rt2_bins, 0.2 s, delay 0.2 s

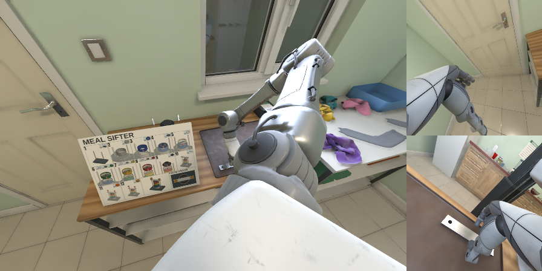R 224 -475 28, -3 2 -100, -82 57 3, 23, tips 15 24 122, 17 78 124, 7 47 80, -11 44 71. L 490 449 372, 0 0 -100, -100 0 0, 104, tips 9 10 133, 25 -112 135, 6 -113 135, -11 -113 131. Base. Head -51 45. Camera 103 -64 626, 44 -55 -71, -78 -62 0

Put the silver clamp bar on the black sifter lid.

0 128 128 124 128 128 129 200 128 128 128 128 128 128 128 128 128 128 128 128 128 128 128 128 128 128 0 128 128 128 128 128 128 128 128 128 128 128 128 128 128 128 128 128
